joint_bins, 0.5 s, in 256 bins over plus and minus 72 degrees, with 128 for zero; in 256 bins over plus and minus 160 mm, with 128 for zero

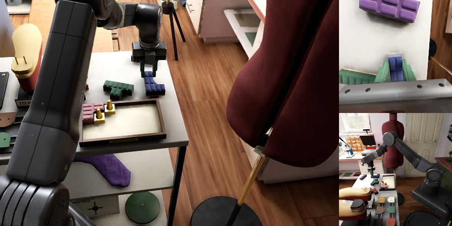R joints -27 63 56 0 62 -20, 673 237 36, 0 0 -100, 73 -68 0, 30. Torso joints 452. Base. Camera -17 -338 798, 57 38 -73, 62 -78 7

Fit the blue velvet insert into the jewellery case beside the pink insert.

129 113 143 128 128 158 68 128 128 128 128
